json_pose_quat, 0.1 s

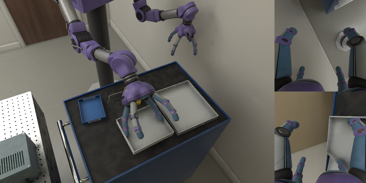R 928 -484 1088, 80 -27 -53, -13 79 -60, 195, tips 0 -103 179, 119 2 174, 2 117 174, -103 0 179. L 604 258 891, 0 0 -100, 0 -100 0, 195, tips 0 110 179, 110 0 179, 0 -110 179, -110 0 179. Camera 1148 -818 1756, -43 48 -76, 73 68 2
{"right": {"position": [0.928, -0.484, 1.088], "rotation": [0.412, -0.201, 0.852, -0.255], "gripper": 0.195, "thumb": [0.000, -0.103, 0.179], "index": [0.119, 0.002, 0.174], "middle": [0.002, 0.117, 0.174], "ring": [-0.103, 0.000, 0.179]}, "left": {"position": [0.604, 0.258, 0.891], "rotation": [0.000, -1.000, 0.000, -0.002], "gripper": 0.195, "thumb": [0.000, 0.110, 0.179], "index": [0.110, 0.000, 0.179], "middle": [0.000, -0.110, 0.179], "ring": [-0.110, 0.000, 0.179]}}

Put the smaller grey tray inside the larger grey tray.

{"right": {"position": [0.935, -0.449, 1.111], "rotation": [0.411, -0.197, 0.852, -0.257], "thumb": [0.000, -0.102, 0.179], "index": [0.133, -0.007, 0.165], "middle": [-0.007, 0.132, 0.166]}}
